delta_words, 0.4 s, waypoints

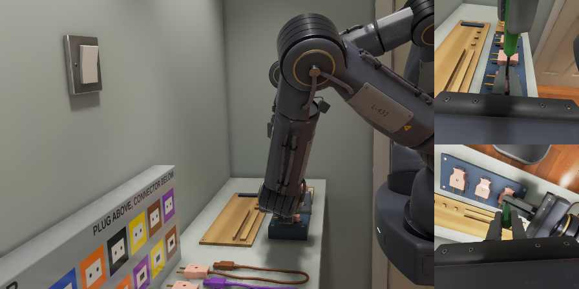R 156 258 1047, 0 100 1, 19 1 -98, 15. L 156 350 1044, 21 40 89, 97 0 -23, 4. Base. Camera 417, -1 18 98, 100 5 0

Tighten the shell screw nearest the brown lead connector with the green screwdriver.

R down 2 ccw 2 open 15 L right 0 cw 1 open 2 B500500500
